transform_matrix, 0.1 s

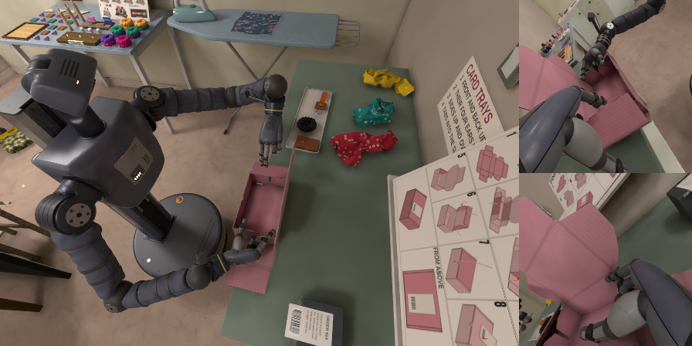R 557 -83 871, 12 99 -7, 99 -12 3, 55, tips 22 0 126, 17 96 127, 6 44 69, -9 41 61, -21 40 56. L 525 178 935, 4 -5 -100, -4 100 -5, 96, tips 15 11 123, 23 -101 126, 6 -105 125, -10 -40 66, -21 -39 60. Base. Camera 678 -343 1605, -19 53 -83, 96 26 -6
right matrix: -0.018 0.992 0.124 0.557 0.070 -0.122 0.990 -0.083 0.997 0.027 -0.068 0.871; gripper: 0.055; thumb: 0.022 0.000 0.126; index: 0.017 0.096 0.127; middle: 0.006 0.044 0.069; ring: -0.009 0.041 0.061; little: -0.021 0.040 0.056
left matrix: -0.999 -0.039 0.037 0.525 -0.041 0.998 -0.051 0.178 -0.035 -0.052 -0.998 0.935; gripper: 0.096; thumb: 0.015 0.011 0.123; index: 0.023 -0.101 0.126; middle: 0.006 -0.105 0.125; ring: -0.010 -0.040 0.066; little: -0.021 -0.039 0.060
base: 0.000 0.000 0.000

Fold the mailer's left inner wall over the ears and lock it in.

right matrix: -0.012 0.992 0.123 0.557 0.071 -0.122 0.990 -0.082 0.997 0.020 -0.069 0.863; thumb: 0.015 -0.001 0.126; index: 0.014 0.096 0.127; middle: 0.006 0.044 0.070; ring: -0.010 0.041 0.061
left matrix: -0.998 -0.049 0.041 0.526 -0.054 0.988 -0.147 0.175 -0.033 -0.149 -0.988 0.922; gripper: 0.090; thumb: 0.015 0.003 0.125; index: 0.023 -0.101 0.125; middle: 0.006 -0.102 0.125
